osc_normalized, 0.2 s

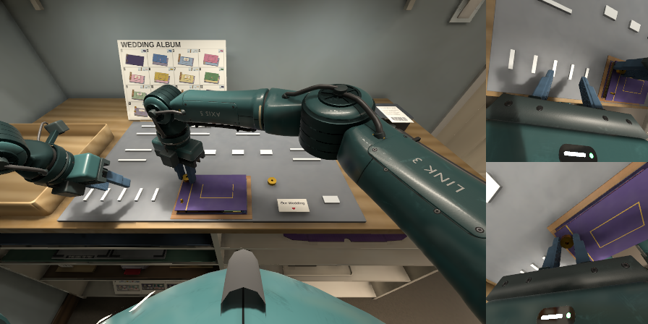R 455 152 49, -1 1 -100, -39 -92 0, 24. L 402 311 80, 42 -18 -89, 0 -98 20, 50. Base. Head 0 44. Camera 111 0 433, 72 0 -69, 0 -100 0

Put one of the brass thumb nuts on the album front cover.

[0.001, -0.003, -0.002, 0.005, 0.005, -0.697, 0.67, 0.000, 0.000, 0.000, 0.000, 0.000, 0.000, 0.09, 0.000, 0.000, 0.000, 0.000, 0.000]
